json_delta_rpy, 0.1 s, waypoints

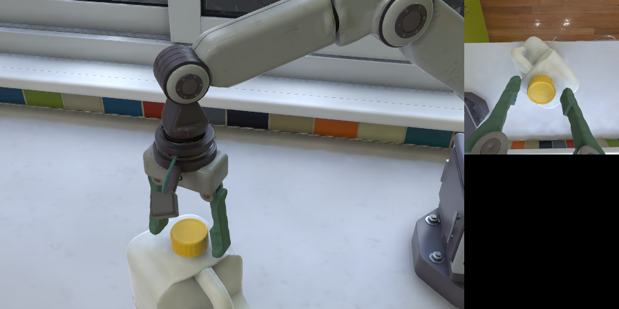R 452 283 285, 1 2 -100, 96 -27 1, 72. Camera 312 750 778, 14 -78 -61, -98 -18 0

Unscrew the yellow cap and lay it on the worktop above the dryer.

{"arm": {"position": {"x": 0.4, "y": 0.2, "z": 0.6}, "rotation": {"roll": -0.3, "pitch": -0.1, "yaw": 0.7}, "grip": 0.33}}
